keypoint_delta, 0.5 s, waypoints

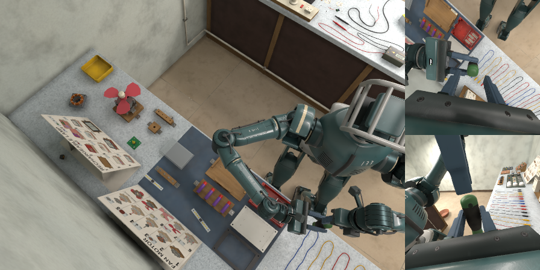R 424 1063 117, 95 21 -23, -24 -1 -97, 33. L 434 996 113, -15 99 4, 96 15 -23, 52. Base. Camera 1422, 0 92 40, 100 0 0

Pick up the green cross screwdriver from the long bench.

R500500500492499469507500531 B499480494
